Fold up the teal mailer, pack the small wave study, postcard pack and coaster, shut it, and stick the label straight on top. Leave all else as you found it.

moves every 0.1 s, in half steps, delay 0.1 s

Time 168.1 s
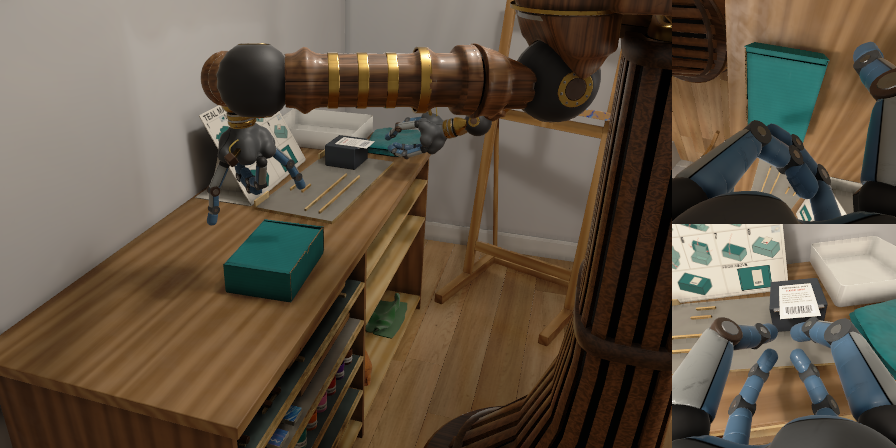C525 R545669761414532539549571551030t500475679i525500679m500525679r475500679e674570708 L453646588509600502418508443195t500610679i472500607m500381675r516500638e468554485

R508498518508498501500 L528484576497518512500e498482583
L536486589498510506500e501492597
L535486591499504502500e504500598
R501496496500500500500 L525492561
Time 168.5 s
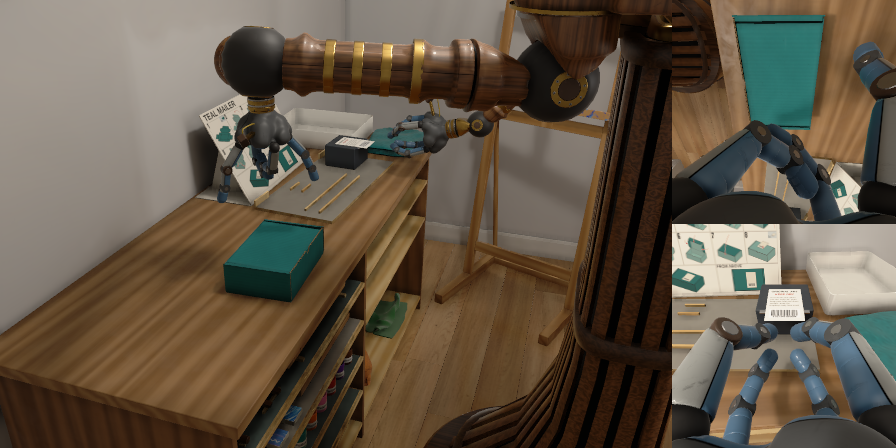C525 R547670766413529539547568556030t500475679i525500679m500525679r475500679e672571709 L458643605502600499412501453195t500610679i472500607m500381675r516500638e468551501

R500496496 L511496521
hold
hold
hold
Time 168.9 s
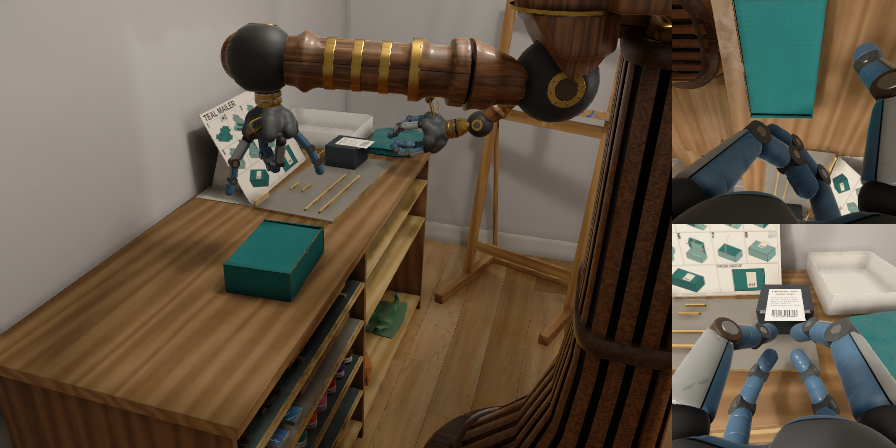C525 R546669766412529539547568556030t500475679i525500679m500525679r475500679e672571709 L460642610502600499412501453195t500610679i472500607m500381675r516500638e468551509

L503498499
hold
R500498496
hold
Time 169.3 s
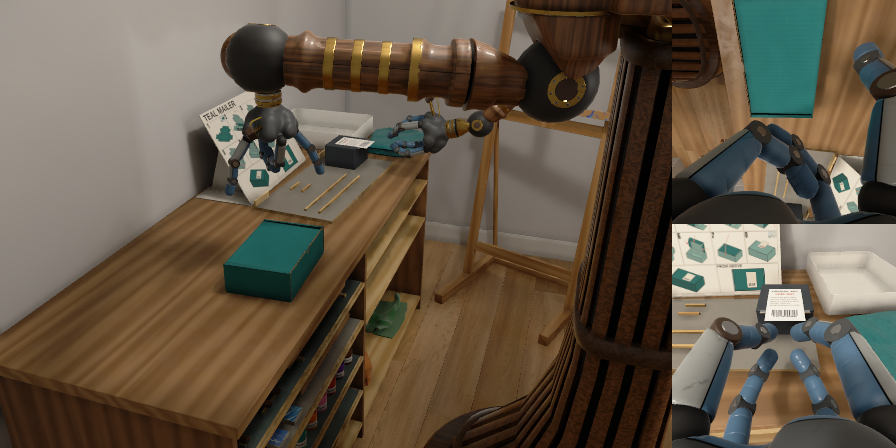C525 R547670766413529539547568556030t500475679i525500679m500525679r475500679e672571709 L461642611502600499412501453195t500610679i472500607m500381675r516500638e468551509

hold
hold
hold
R479512511503500503500 Lt500482500i533500559m500514504r469500535
R454526523503500508500 Lt500476500i552500571m500520504r460500540
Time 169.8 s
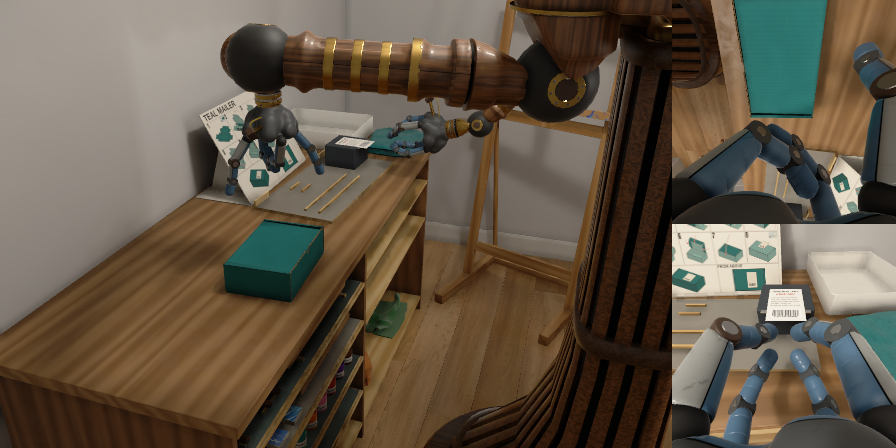C525 R546669766413529539547568556030t500475679i525500679m500525679r475500679e672571709 L461642610502600499412501453195t500610679i472500607m500381675r516500638e468551508

R444532528503502508500 Lt500476500m500519504r462500535
R447528526504502506500 Lt500482500i538500532m500515501r484500511
R455518521502502505500 Lt500483500m500513500
R464506516 Lt500486500m500511500
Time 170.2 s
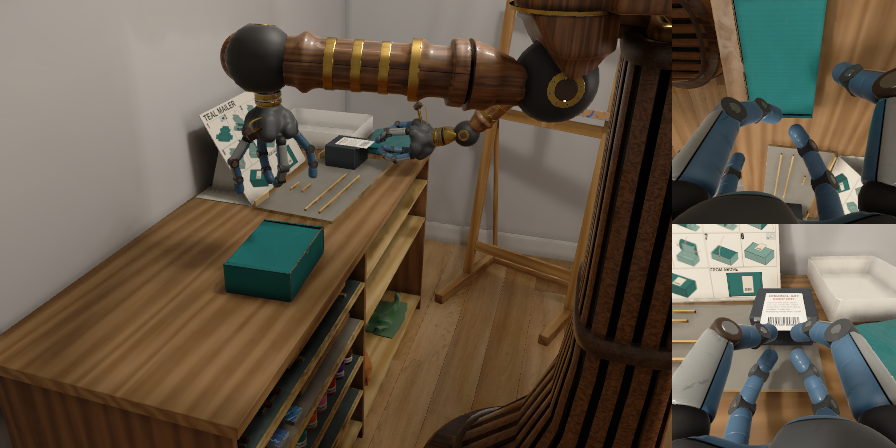C525 R535676772411524539544569558030t500475679i525500679m500525679r475500679e661582712 L460642611502600499412501453161t500582679i520500676m500402679r477500679e468551509

R470498512 Lt500489500m500512500r499500500
R472496511 Lt500488500m500512500
R483496506 Lt500488500m500512500
R493498502 Lt500488500m500512500
